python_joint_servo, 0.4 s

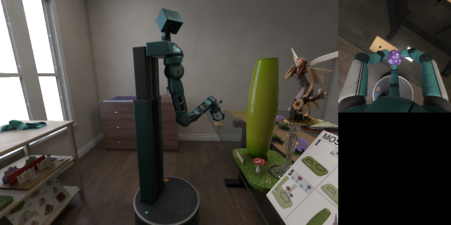R joints -44 6 117 39 -73 111, 361 368 70, 36 39 -85, 36 -90 -26, 25, tips 0 -24 152, 22 13 152, -12 7 152. Torso joints 597. Base. Camera 415 -1021 458, -34 91 -24, 94 34 -2
arm.servo_j([-0.767, 0.101, 2.036, 0.674, -1.282, 1.944])
arm.gripper.move(0.025)
arm.move_thumb(0.000, -0.024, 0.152)
arm.move_index(0.022, 0.013, 0.152)
arm.move_middle(-0.012, 0.007, 0.152)
torso.move(0.597)
base.move(0.000, 0.000, 0.000)

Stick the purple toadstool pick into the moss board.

arm.servo_j([-0.646, 0.062, 2.180, 0.688, -1.385, 1.986])
arm.gripper.move(0.010)
arm.move_thumb(0.000, -0.014, 0.148)
arm.move_index(0.010, 0.006, 0.147)
arm.move_middle(-0.002, 0.001, 0.146)
